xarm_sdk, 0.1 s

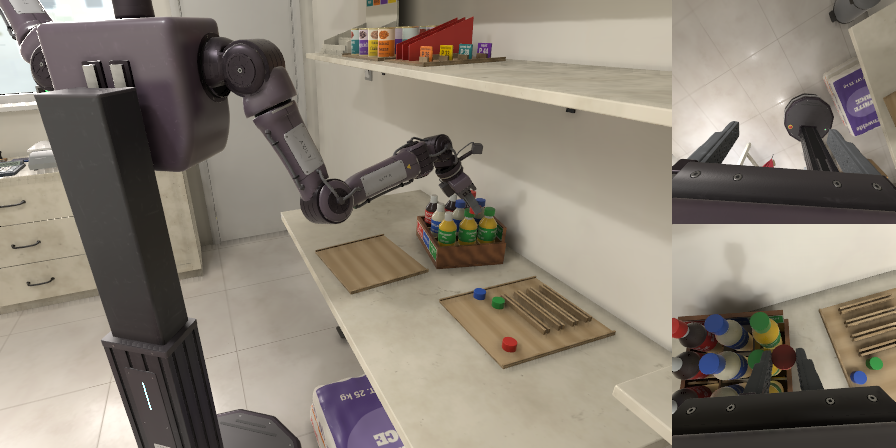R 425 -671 188, 21 -53 -82, -93 -38 0, 29. L 432 298 507, 0 0 -100, 0 -100 0, 110. Base. Camera -700 -607 647, 87 26 -42, 27 -96 -4
right.set_servo_cartesian([425.4, -671.3, 187.9, 180.0, -35.0, -67.9])
right.set_gripper_position(222)
left.set_servo_cartesian([432.2, 298.1, 507.0, -180.0, 0.1, 0.0])
left.set_gripper_position(850)
base.move(0.0, 0.0, 0.0)

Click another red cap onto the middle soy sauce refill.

right.set_servo_cartesian([476.3, -652.1, 190.9, 180.5, -35.2, -67.0])
right.set_gripper_position(0)
left.set_servo_cartesian([432.3, 298.0, 506.9, -180.0, 0.2, 0.0])
